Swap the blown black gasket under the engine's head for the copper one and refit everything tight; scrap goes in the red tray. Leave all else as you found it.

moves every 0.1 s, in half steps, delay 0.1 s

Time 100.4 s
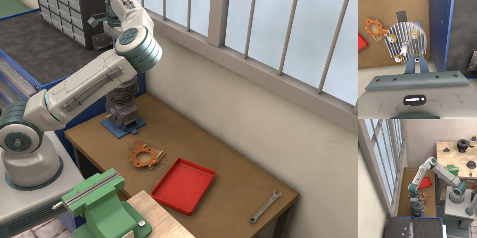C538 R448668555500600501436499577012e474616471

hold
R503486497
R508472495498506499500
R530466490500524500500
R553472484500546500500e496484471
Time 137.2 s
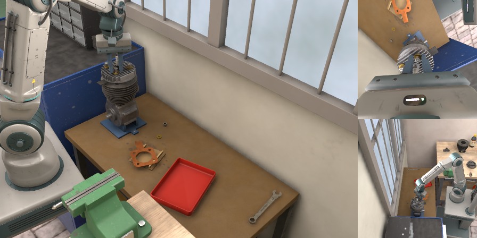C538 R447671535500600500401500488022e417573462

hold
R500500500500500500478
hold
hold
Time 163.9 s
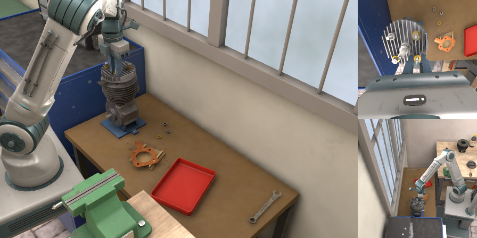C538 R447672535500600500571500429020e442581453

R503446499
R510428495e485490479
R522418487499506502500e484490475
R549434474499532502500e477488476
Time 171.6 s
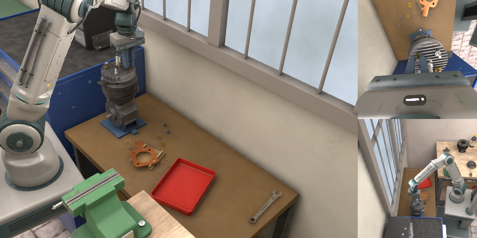C538 R458671544500600500420500439012e436580466

hold
R500500500502478501500
R500498500502436501500
R500498500502404501500e536514486
R500498500502392501500
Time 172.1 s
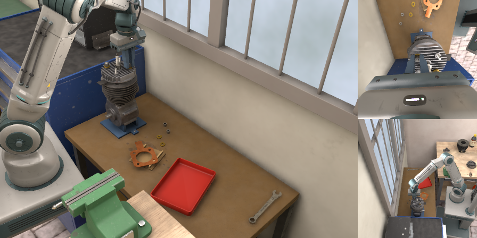C538 R458671544500600500433500425012e437580465

R500498500502392501500e545522483
R500498500503390499500
R500498500503390499500e548528482
R500498500502390501500
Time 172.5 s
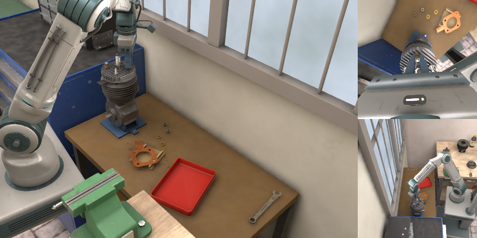C538 R458671544500600500504500400012e445584462

R500498500502392501500
R500498500502392501500e549538485
R500498500502390501500
R500498500504390501500e550544487
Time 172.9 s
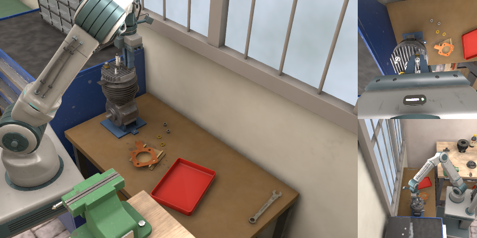C538 R458672544500600499572499431012e455591459

R500498500504390501500
R500498500504392501500e547548490
R501498498502392501500
R501496498502390501500e545550496
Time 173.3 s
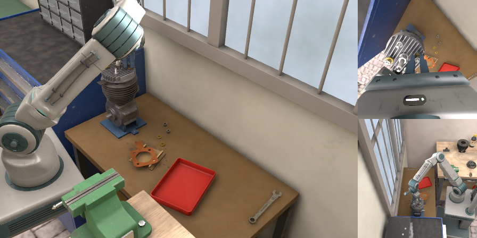C538 R458672544500600499600500501012e465600458

R501496498502390501500
R501496498502390501500e539550500
R501496498502390501500
R501496498502390501500e531550503
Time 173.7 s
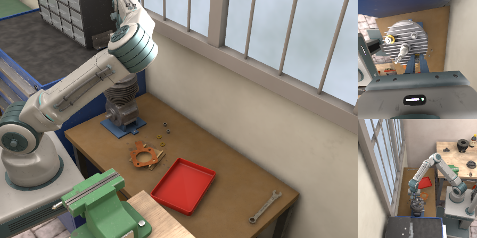C538 R458672545500600499577500563012e473610458

R501496498502392501500
R501496498502392501500e526548506
R501496498502390501500
R501496498502390501500e522546509
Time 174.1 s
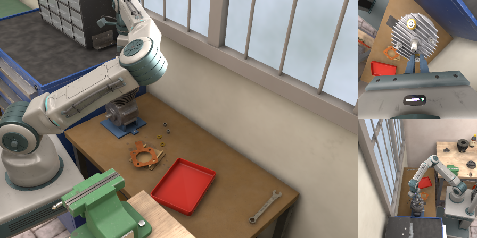C538 R458672545500600500511500599012e478619459

R501496498502414501510
R501496498502454501500
hold
hold
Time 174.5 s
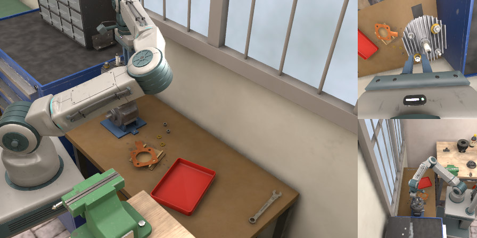C538 R458671545500600500446500584022e482626461

R498502499500526500500
R498500499499568502500e490478492
R498500499499602502500
R500500500499616502500e478456489
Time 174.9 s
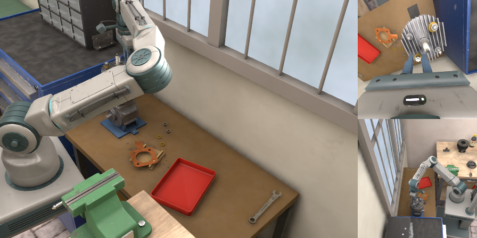C538 R458671544500600500464500593022e481624460

R500500500498616499500
R500500500498616499500e472452494
R500500500497616501500
R500500500499616502500e468452494
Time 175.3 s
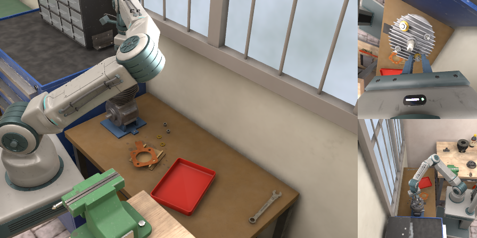C538 R458671544500600500543500590022e475614458

R500498500500616500500
R498498499498616499500e462450498
R500500500497616501500
R500500500499616502500e458454503
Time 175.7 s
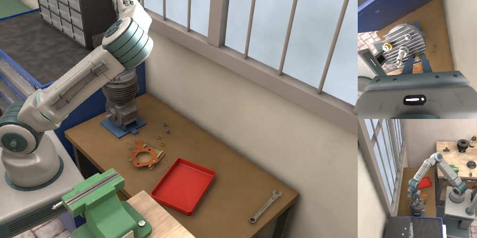C538 R458671544500600500595500530022e468604457

R500500500500616500500
R498498499500616500500e452456507
R499500502499616502500
R502500501499616502500e453462512
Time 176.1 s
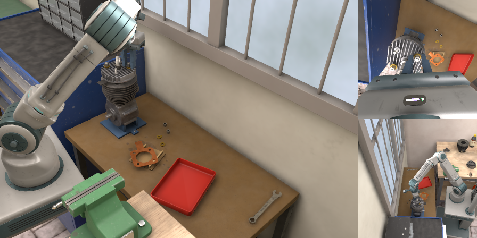C538 R458671544500600500587500451022e459594458

R500500500497616501500
R500500500498616499500e451466515
R500500500500616500500
R500500500500616500500
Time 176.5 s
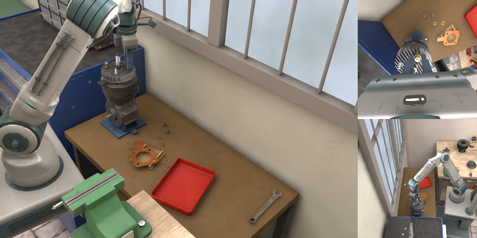C538 R458671544500600500533500406022e448586461

R500498500499616502500e455476517
R499498502499616502500
R503500499499616502500e466484515
R500500500498616499500
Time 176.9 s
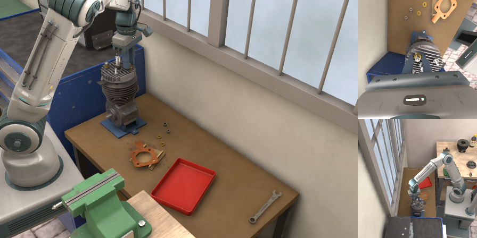C538 R458671544499600500445500416022e439581464

R500500500498616499500
R499500502500616500500e472492513
R500500500499592502500
R501500498499548502500
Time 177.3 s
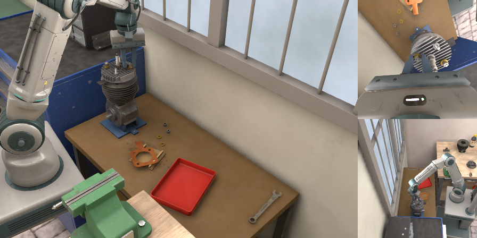C538 R458671545500600500404500473022e432578467

hold
hold
R501500498500498500478
hold
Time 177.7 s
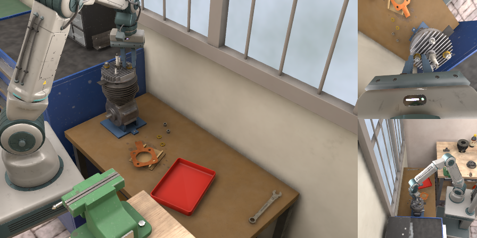C538 R458671544499600500400499504022e431578468

hold
hold
hold
hold
R500500500500456500500
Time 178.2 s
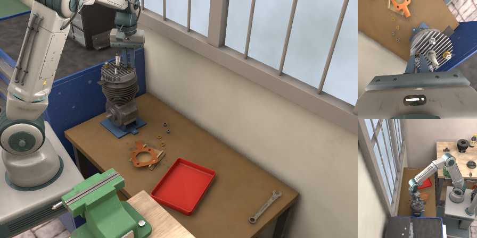C538 R458671544500600500400500504012e431578468

R500500500501410498500
R500500500501386498500e531510486
R500500500501384498500
R500500500502384501500
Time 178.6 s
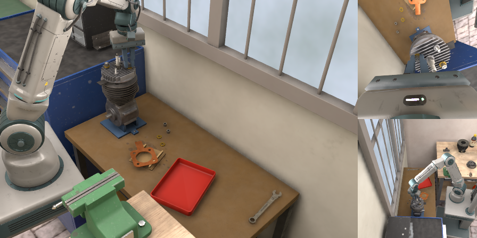C538 R458671544500600500411500455012e434579466

R500500500502384501500e539518483
R500500500502384501500
R500500500502384501500e548524480
R500500500502384501500
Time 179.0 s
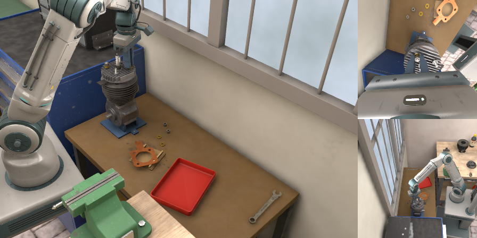C538 R458671544500600500462500408012e442582463

R500500500502384501500e552532482
R500500500502384501500
R500498500502384501500e554540482
R500498500504384501500
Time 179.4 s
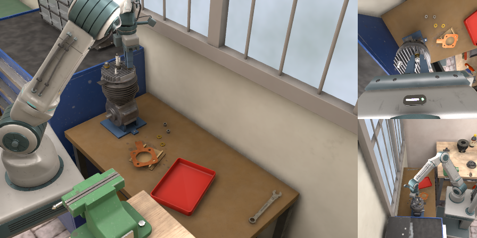C538 R458671544500600499551499414012e452589460

R500498500504384501500e553544486
R500498500502384501500
R500498500502384501500e550550492
R500498500504384501500
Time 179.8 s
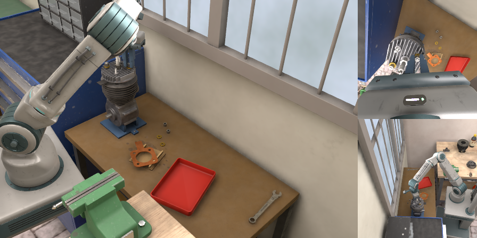C538 R458671544500600499598500478012e462597458

R500498500504384501500e547554495
R500498500502384501500
R501498498502384501500e539554500
R501498498502384501500
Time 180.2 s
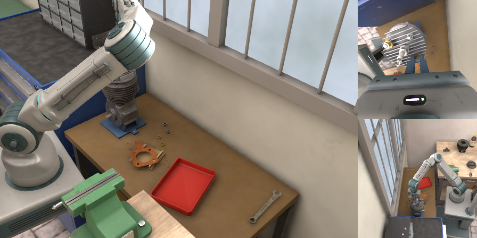C538 R458671545500600500583500556012e471607458

R499498497502384501500e533554504
R499498497502384501500
R499498497502384501500e529552507
R499498497502384501500
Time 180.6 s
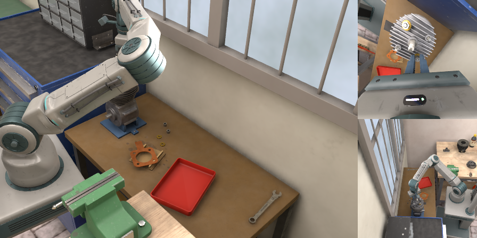C538 R458671545500600500515500599012e477618459

R499498497502392501510
R499498497502430501500e513530505
R499498497502470501500
R500500500
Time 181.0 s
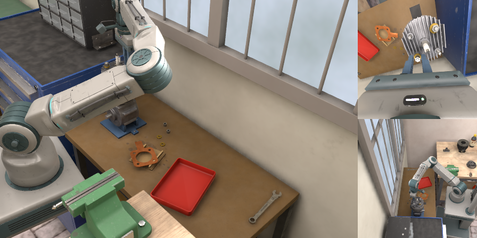C538 R458671544500600500448500586022e481626461

R500500500500508500500
R500500500500546500500
R500500500499588502500e484466492
R500500500499612502500
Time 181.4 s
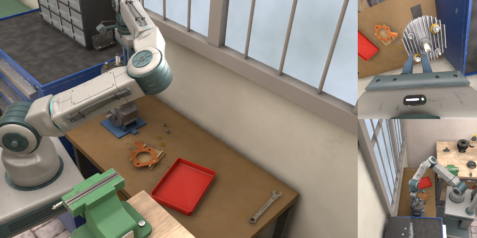C538 R458671544500600500450500586022e481625460

R498500499497616501500e478454491
R498498499498614499500
R499500502500614500500e472454494
R500500500500616500500
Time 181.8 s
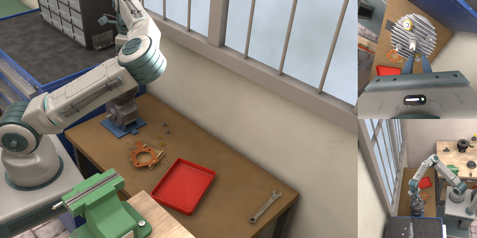C538 R458671544500600500533500594022e476615458

R500500500499616502500e467454496
R500498500499616502500
R500500500499616502500e461452500
R500500500497616501500
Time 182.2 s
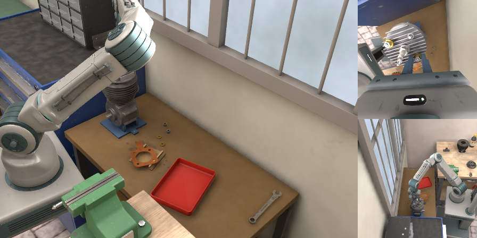C538 R458671544500600500591500541022e469605457

R497500501499616502500e457454505
R499500502500616500500
R500500500500616500500e453456505
R500498500498614499500
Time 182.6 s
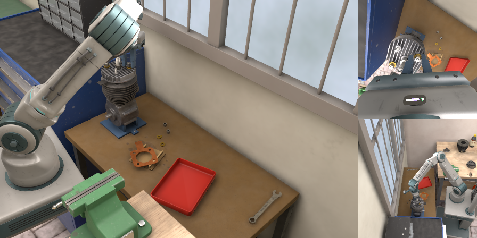C538 R458671544500600500592500461022e460595458

R500500500497614501500e453462512
R500500500499616502500
R500500500499616502500e453470512
R500500500500616500500
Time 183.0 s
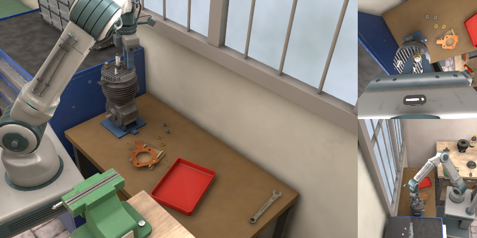C538 R458671544500600500535500406022e450587460

R500500500498616499500e456476515
R500500500498614499500
R500500500499614502500
R500500500500616500500e463484513
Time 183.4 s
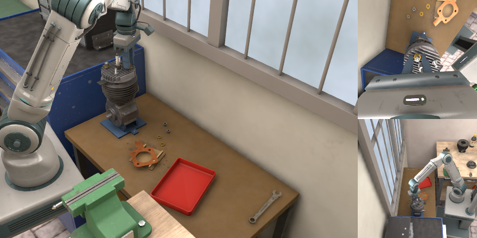C538 R458671544500600500465500406022e440582464

R500498500500616500500
R500500500500616500500
R500500500499608502500
R500500500499570502500
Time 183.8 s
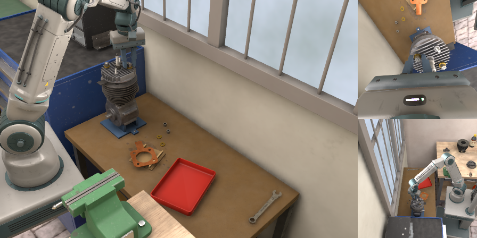C538 R458671544500600500404500471022e432579467

R502498501500528500500
hold
R498500499500500500478
hold
